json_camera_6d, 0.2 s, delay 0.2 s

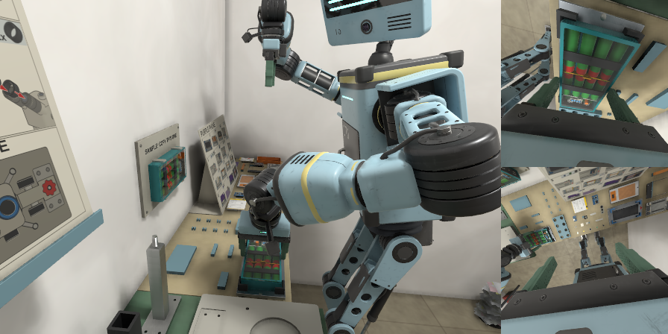R 63 -270 881, -3 95 31, 14 -30 94, 110. L 32 211 683, 0 79 62, -100 -6 8, 89. Base. Camera 458, 3 -95 -31
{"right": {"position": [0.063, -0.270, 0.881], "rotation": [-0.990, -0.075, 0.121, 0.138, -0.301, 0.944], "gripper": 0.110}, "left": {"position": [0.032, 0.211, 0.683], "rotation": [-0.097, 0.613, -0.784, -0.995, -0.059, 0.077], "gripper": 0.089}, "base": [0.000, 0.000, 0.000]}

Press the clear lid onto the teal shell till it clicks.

{"right": {"position": [0.062, -0.270, 0.881], "rotation": [-0.990, -0.074, 0.121, 0.138, -0.301, 0.944], "gripper": 0.110}, "left": {"position": [0.031, 0.212, 0.684], "rotation": [-0.097, 0.613, -0.784, -0.995, -0.059, 0.077], "gripper": 0.104}, "base": [0.000, 0.000, 0.000]}
